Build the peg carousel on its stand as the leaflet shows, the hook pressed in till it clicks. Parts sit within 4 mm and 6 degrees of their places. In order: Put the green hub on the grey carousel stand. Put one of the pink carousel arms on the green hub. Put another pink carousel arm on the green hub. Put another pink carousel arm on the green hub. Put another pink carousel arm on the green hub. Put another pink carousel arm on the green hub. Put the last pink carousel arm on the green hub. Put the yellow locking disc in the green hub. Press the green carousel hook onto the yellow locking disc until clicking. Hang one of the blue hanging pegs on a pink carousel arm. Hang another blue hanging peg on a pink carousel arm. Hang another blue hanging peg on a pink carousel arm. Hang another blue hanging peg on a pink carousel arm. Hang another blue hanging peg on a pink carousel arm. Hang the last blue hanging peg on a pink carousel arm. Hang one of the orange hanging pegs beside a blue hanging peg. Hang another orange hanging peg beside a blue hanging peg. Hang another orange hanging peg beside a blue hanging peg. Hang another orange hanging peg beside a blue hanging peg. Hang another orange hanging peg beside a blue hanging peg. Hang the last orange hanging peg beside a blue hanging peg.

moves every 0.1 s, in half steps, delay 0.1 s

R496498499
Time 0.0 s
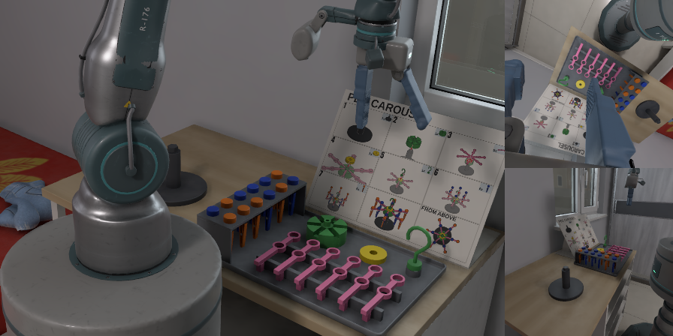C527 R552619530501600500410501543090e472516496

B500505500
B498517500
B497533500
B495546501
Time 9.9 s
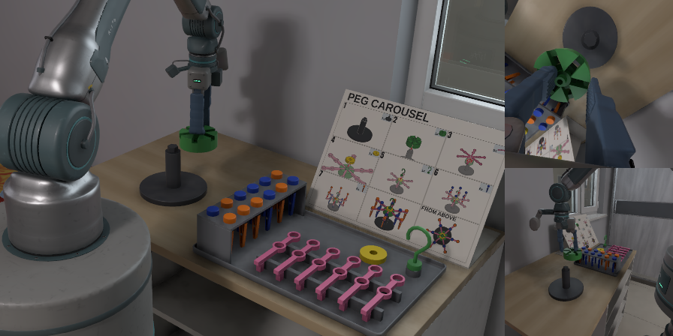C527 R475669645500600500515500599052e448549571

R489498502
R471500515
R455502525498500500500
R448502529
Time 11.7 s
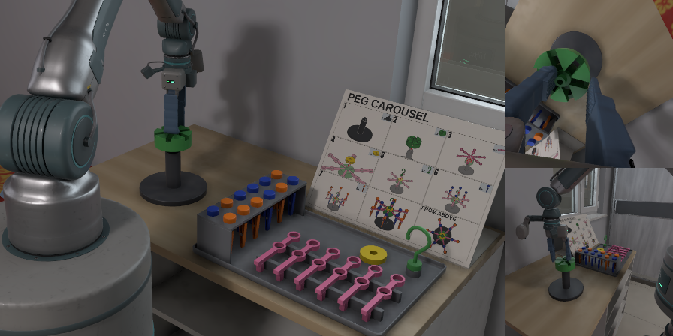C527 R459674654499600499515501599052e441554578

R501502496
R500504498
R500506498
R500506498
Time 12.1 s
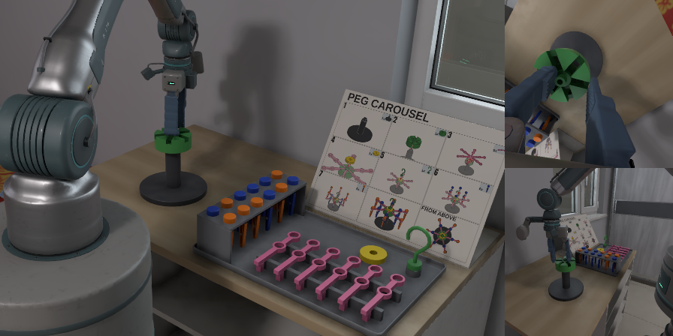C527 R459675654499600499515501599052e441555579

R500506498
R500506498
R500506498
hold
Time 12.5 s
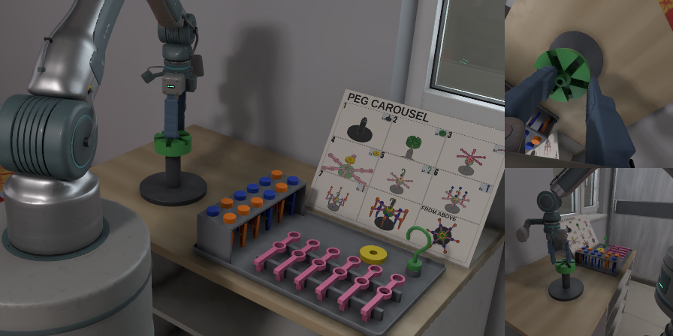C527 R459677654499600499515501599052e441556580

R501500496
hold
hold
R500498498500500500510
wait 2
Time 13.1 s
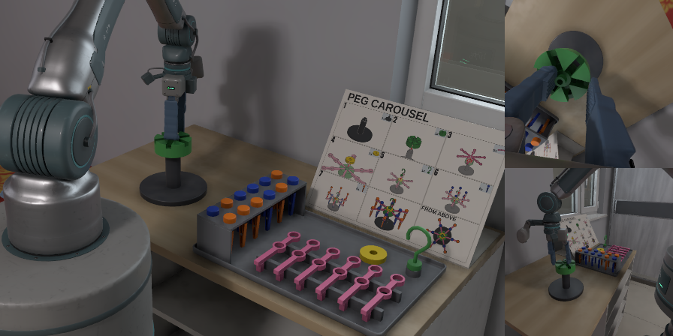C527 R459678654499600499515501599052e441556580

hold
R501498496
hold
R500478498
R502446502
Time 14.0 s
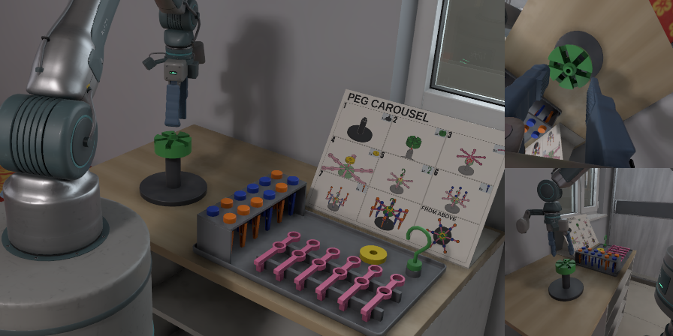C527 R462666650500600499512501599062e443548572

R583494397500476500500
R588500392500476500500
R588506392500474500500
R588510394500474500500
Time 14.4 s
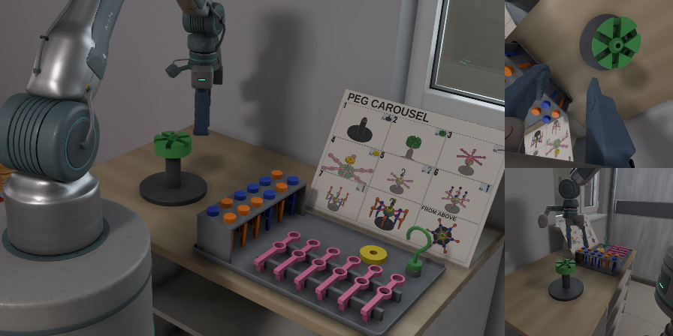C527 R480666629500600500495500600062e452540560

R586514393498474500500
R586514393498476500500
R586516393498476500500
R588518394500474500500
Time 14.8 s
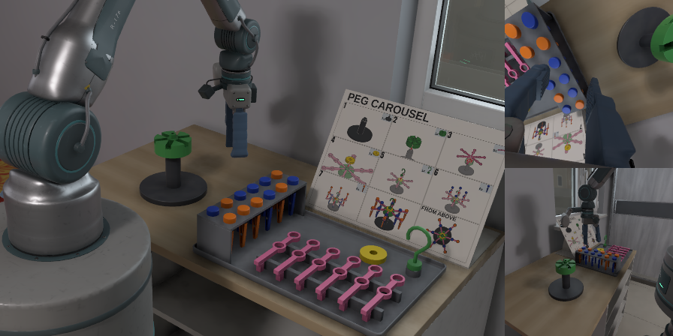C527 R499669607499600500476500597062e462537551

R586520393500474500500
R586520395498474498500
R586522395498474498500
R586524395498476498500
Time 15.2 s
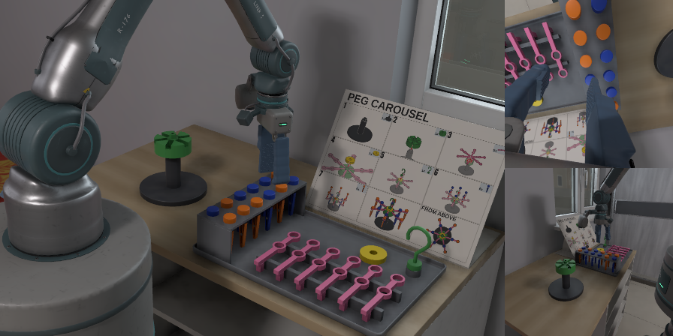C527 R518674585500600500457500590062e473538541

R586526395500476500500
R585526397500474500500
R585528397498474498500
R585532399498474498500
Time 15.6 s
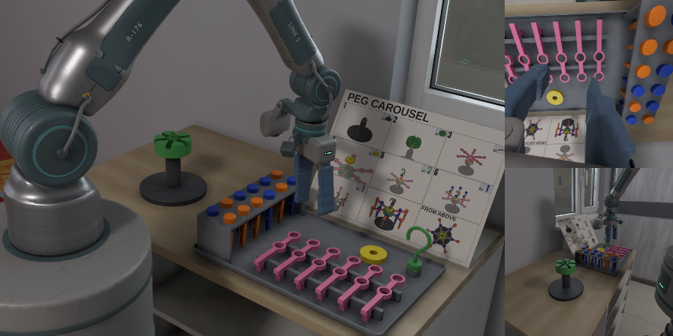C527 R537680563499600501441499581062e485543532

R583534399498474498500
R583536399498476498500
R581540401500478498500
R578546406500480498500
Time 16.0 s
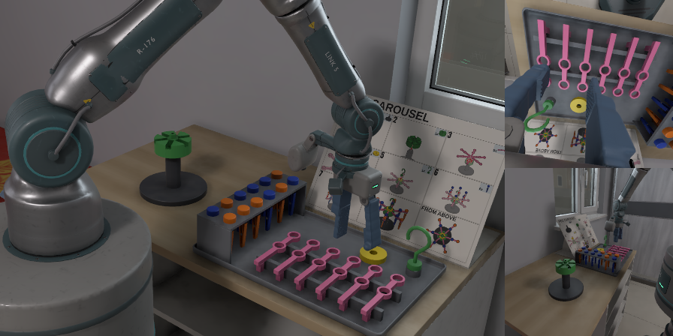C527 R555687542499600500427499569062e498551521

R562548426498486498500
R539548454
R518534479498498498500
R505516493
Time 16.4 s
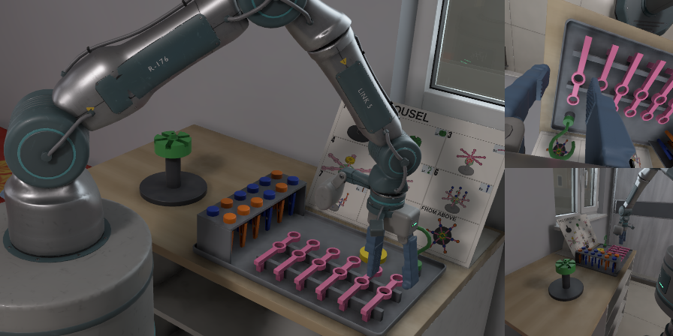C527 R566698528499600500422499562062e506561516

hold
hold
hold
hold
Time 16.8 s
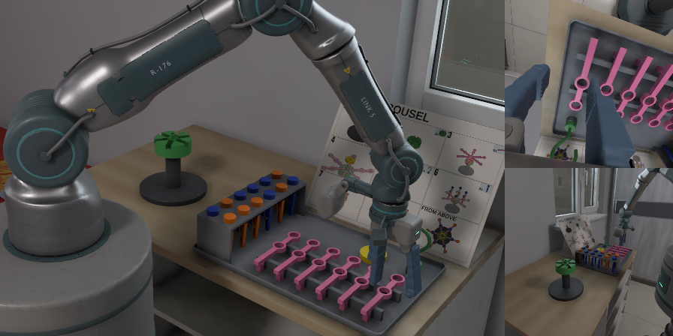C527 R567699528500600500422500562062e507561516

hold
R498496502
R496496501
hold
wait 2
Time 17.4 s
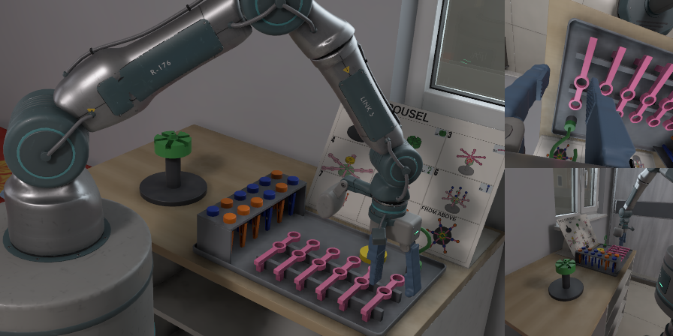C527 R567699528500600500422500562062e507561516

R495512503500500500475
R493528505
R495538503
R500536500
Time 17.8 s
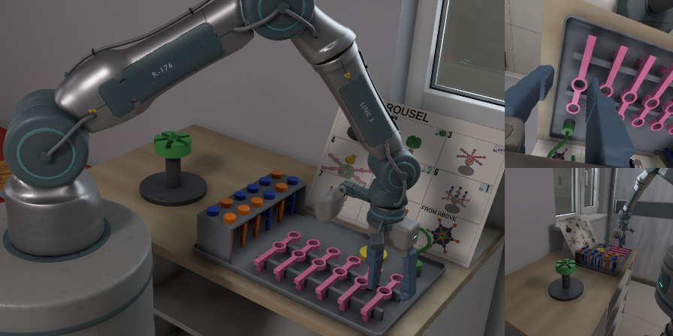C527 R566704529500600500422500562036e509564517

R498522498
hold
hold
hold
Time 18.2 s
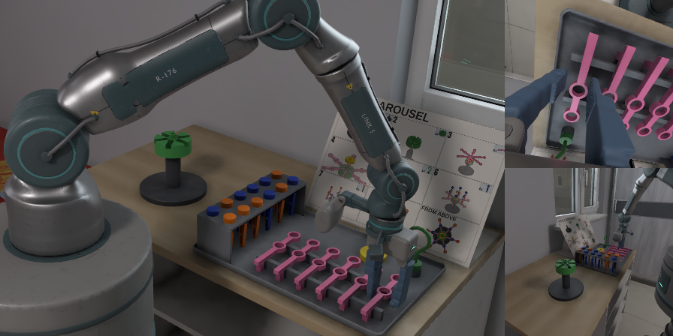C527 R566707528500600500422500562037e510567517

R498496500500500500482
hold
hold
hold
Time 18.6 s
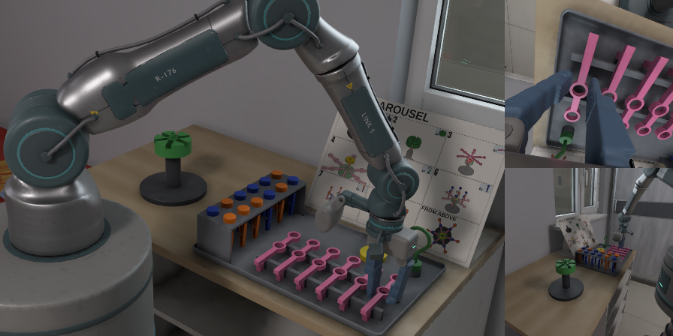C527 R566707529500600500422500562028e510567517

R498492500
R498464500
R495432503
R479420525500502500500
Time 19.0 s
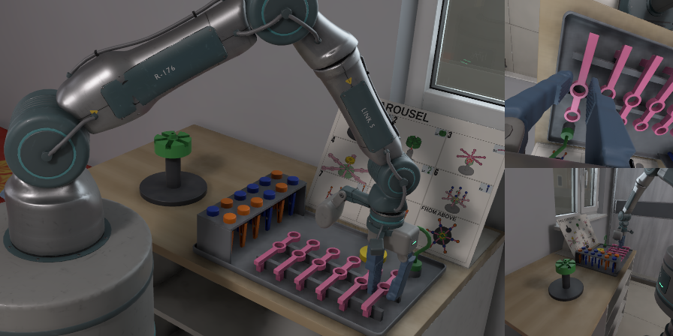C527 R566701529500600500422500562027e507562516

R460428552500506500500
R441438581500510498500
R428442599502512498500
R420448608502514498500
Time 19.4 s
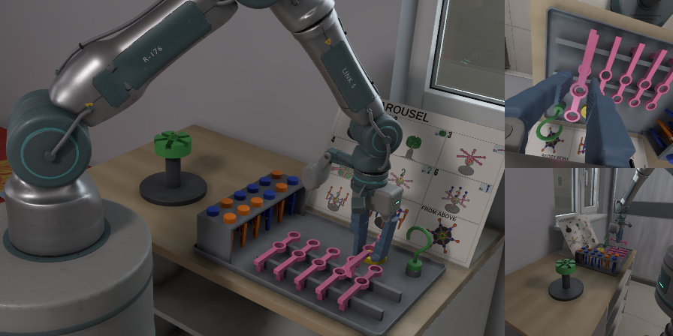C527 R555687544502600500426501567027e496549524

R420452610504514501500
R420458610504514501500
R420460610504514499500
R417462611502514498500
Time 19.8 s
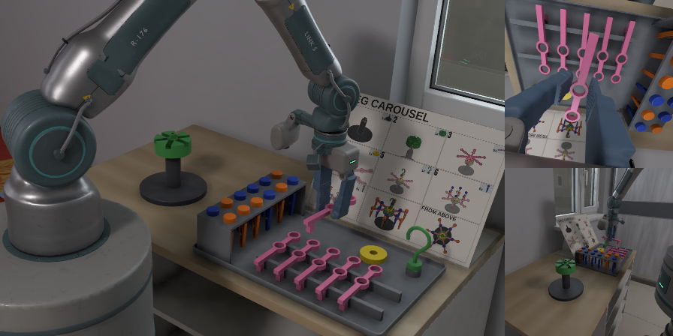C527 R538678568503600502434501575027e482542535

R417464613502514498500
R419466614502514498500
R419468614504514499500
R417470615504514499500
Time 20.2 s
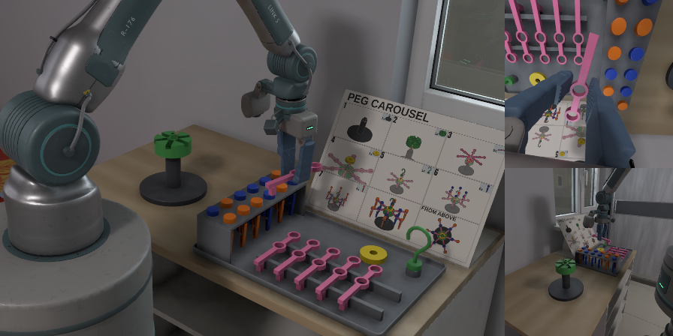C527 R521671592505600502442501581027e470538544

R417472615502514498500
R419472616502514498500
R419476616502514498500
R417478615502514498500
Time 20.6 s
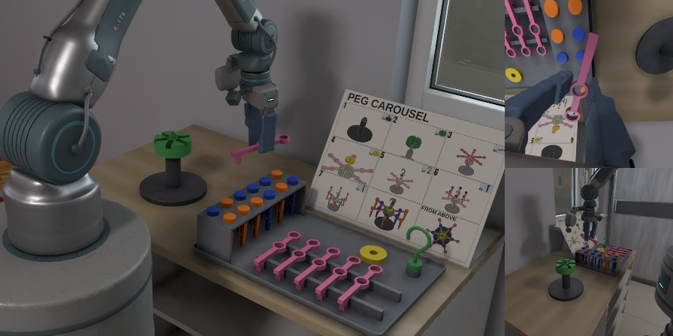C527 R504666616507600503451501587027e459539554

R417482615503514496500
R419484616505514497500
R419490614504512499500
R425500604502510498500
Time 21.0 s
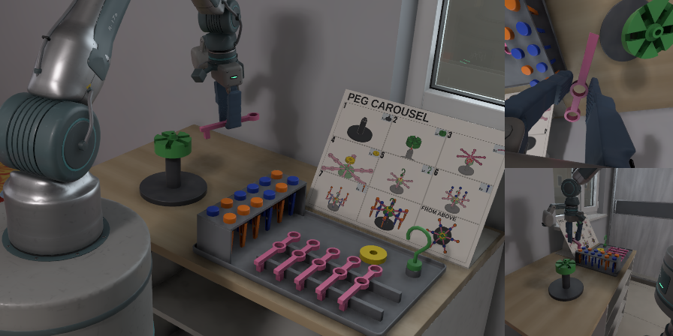C527 R486663641509600503460501592027e450544566

R435512590502508498500
R459528558
R481536525
R497526504
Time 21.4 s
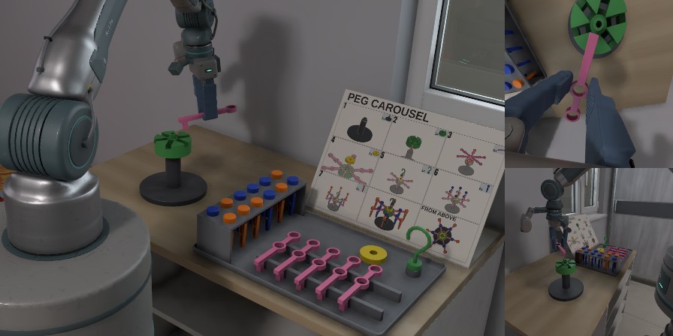C527 R476668654510599503464501593027e446552575

R500508498
hold
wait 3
R503498494
hold
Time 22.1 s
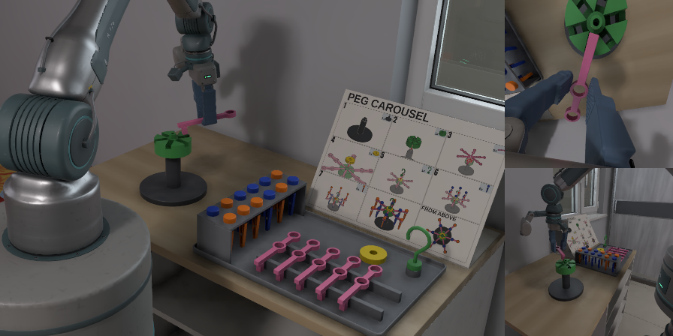C527 R476670655510599504463500593027e446553576

hold
hold
R498504498502500502500
R498512498504502503500
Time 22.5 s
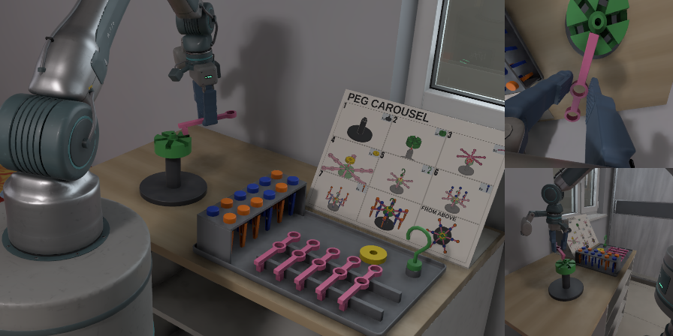C527 R476670654509599504463499593027e446553575

R501518496
R500522498
R500526498
R500526498
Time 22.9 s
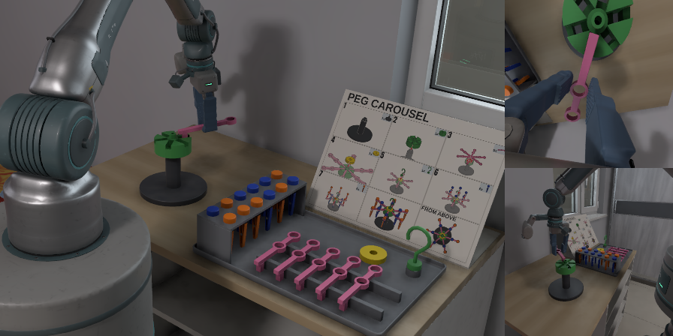C527 R476675654509600505464498593027e447555577

R500526498
R500522498
R501512496
R501504496
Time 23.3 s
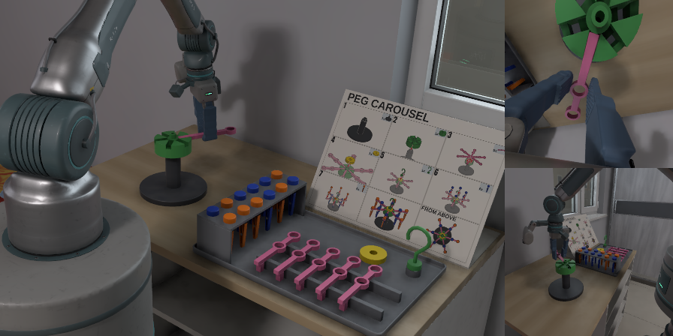C527 R476680654509600505464498593027e448557579

hold
R500498498
R500498498502500500510
hold
hold
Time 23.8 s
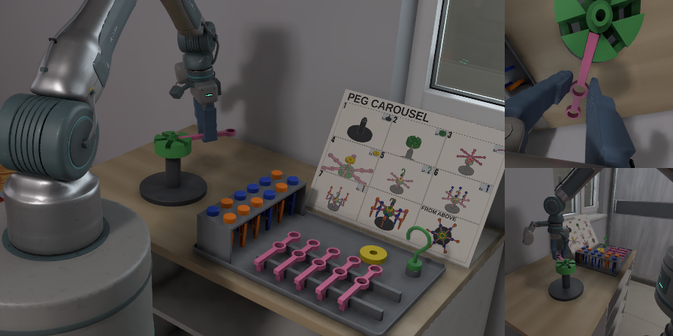C527 R476680654508599506464497593027e448557578

hold
R498492498
R498462500
R500434498
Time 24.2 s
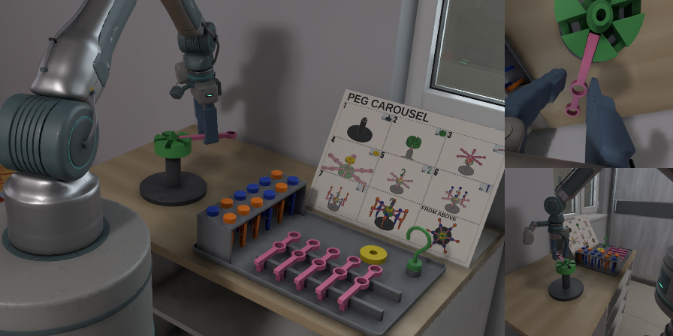C527 R476680654508599506464498593038e448556578

R514432478500496500500
R533452449498494500500
R555474416498490502500
R571490395497486504500
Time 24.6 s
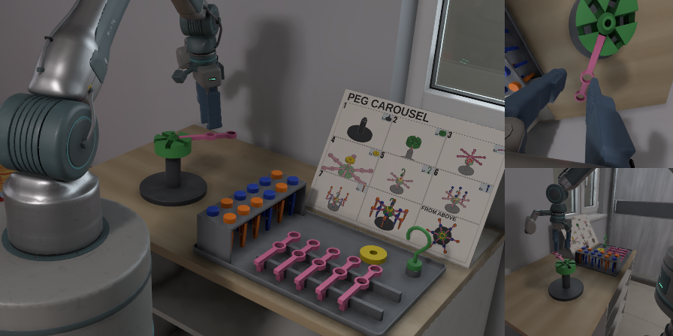C527 R481668648508599506461498592038e450547569

R580500382497484504500
R578506378498486502500
R577512377498486502500
R576514379498484502500
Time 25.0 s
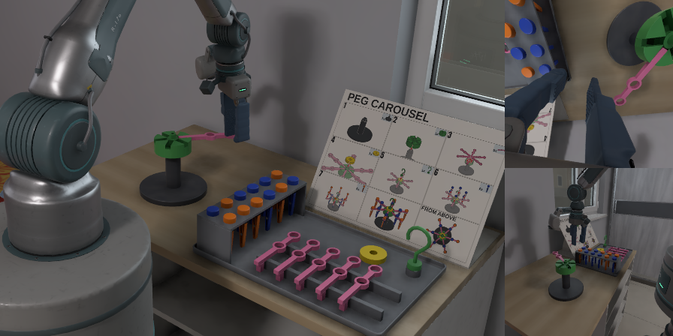C527 R498669623506600505452498587038e459540557

R578518382497484504500
R578520382496484501500
R578522382496486501500
R576524381496484501500
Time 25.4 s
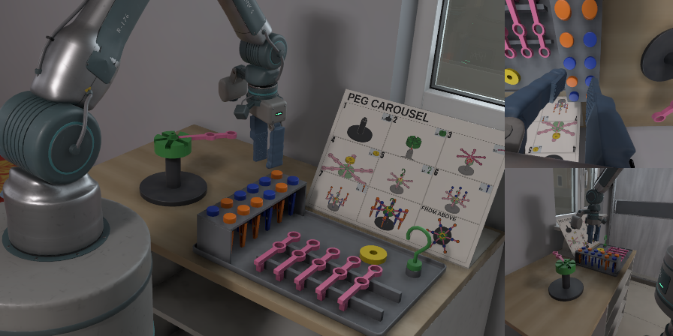C527 R515673598503600505441498581038e470539546

R576528381496484501500
R575530383496484501500
R575530385496486499500
R575534385496486499500
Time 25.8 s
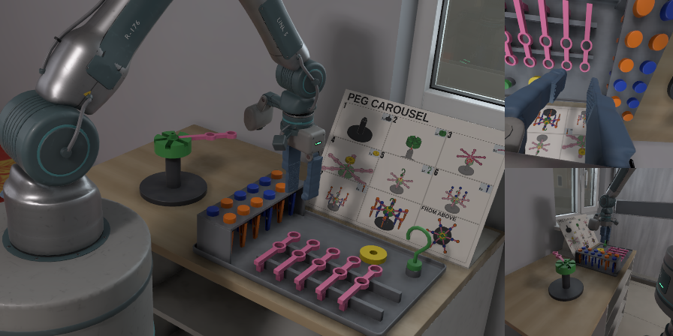C527 R532680573501600503432498574038e482542536

R575536385496484499500
R575542387496484501500
R572548393498486502500
R564552402498488500500
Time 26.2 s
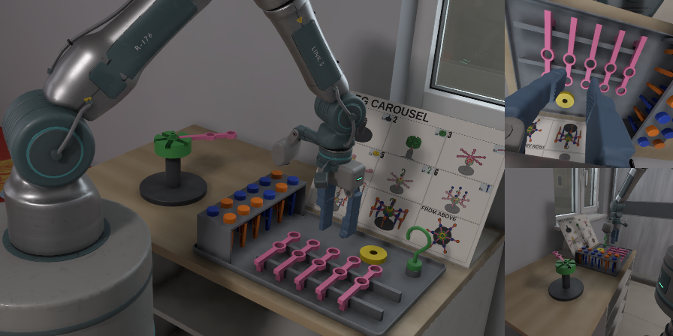C527 R548688549500600501424499566038e495550525

R545552431
R525546462
R511526486
R503508496
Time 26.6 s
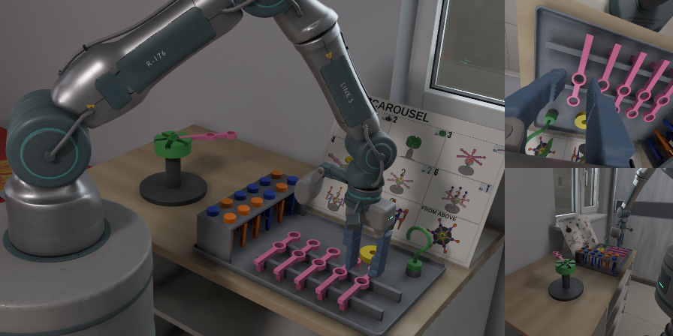C527 R557699536499600501422499562038e503557521

R498498500
hold
hold
hold
